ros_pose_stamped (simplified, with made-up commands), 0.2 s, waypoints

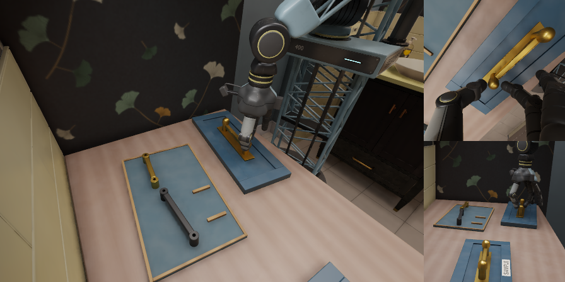R 614 72 79, 0 0 -100, -92 -40 0, 29, tips 0 -28 176, 30 94 177, 0 24 178, -30 96 176. Base. Camera 1058 355 461, -56 -55 -61, -73 68 5
pose: {position: {x: 0.6141, y: 0.0717, z: 0.0788}, orientation: {x: 0.835, y: -0.550, z: 0.000, w: 0.001}}
gripper: {position: 0.0290}
thumb: {thumb_x: 0.0000, thumb_y: -0.0280, thumb_z: 0.1762}
index: {index_x: 0.0303, index_y: 0.0943, index_z: 0.1765}
middle: {middle_x: 0.0000, middle_y: 0.0243, middle_z: 0.1777}
ring: {ring_x: -0.0303, ring_y: 0.0956, ring_z: 0.1758}
base: {forward: 0.0000, left: 0.0000, turn_left: 0.000}

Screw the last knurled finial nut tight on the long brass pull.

pose: {position: {x: 0.6152, y: 0.0716, z: 0.0796}, orientation: {x: 0.930, y: -0.368, z: 0.001, w: 0.001}}
gripper: {position: 0.0318}
thumb: {thumb_x: 0.0000, thumb_y: -0.0290, thumb_z: 0.1752}
index: {index_x: 0.0303, index_y: 0.1113, index_z: 0.1675}
middle: {middle_x: 0.0000, middle_y: 0.0263, middle_z: 0.1777}
ring: {ring_x: -0.0303, ring_y: 0.1147, ring_z: 0.1648}
base: {forward: 0.0002, left: 0.0000, turn_left: 0.000}
